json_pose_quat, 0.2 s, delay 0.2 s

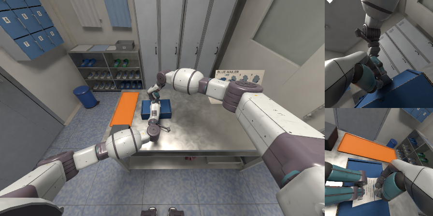R 777 54 900, -9 -18 -98, 44 87 -20, 2, tips 21 46 153, 30 68 154, 6 69 154. L 701 49 914, 82 5 -57, -57 -3 -82, 0, tips 22 -48 152, 29 -66 154, 6 -66 154. Base. Head 0 48. Camera 125 0 1534, 67 0 -74, 0 -100 0
{"right": {"position": [0.777, 0.054, 0.900], "rotation": [0.024, -0.230, -0.968, 0.099], "gripper": 0.002, "thumb": [0.021, 0.046, 0.153], "index": [0.030, 0.068, 0.154], "middle": [0.006, 0.069, 0.154]}, "left": {"position": [0.701, 0.049, 0.914], "rotation": [0.338, -0.646, 0.607, -0.315], "gripper": 0.000, "thumb": [0.022, -0.048, 0.152], "index": [0.029, -0.066, 0.154], "middle": [0.006, -0.066, 0.154]}, "base": [0.000, 0.000, 0.000], "head": [-0.001, 0.835]}

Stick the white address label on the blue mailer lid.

{"right": {"position": [0.777, 0.054, 0.897], "rotation": [0.024, -0.229, -0.968, 0.100], "gripper": 0.004, "index": [0.030, 0.072, 0.155], "middle": [0.006, 0.070, 0.154]}, "left": {"position": [0.702, 0.049, 0.914], "gripper": 0.004, "thumb": [0.022, -0.043, 0.152], "index": [0.029, -0.070, 0.154], "middle": [0.006, -0.071, 0.154]}, "head": [0.001, 0.835]}
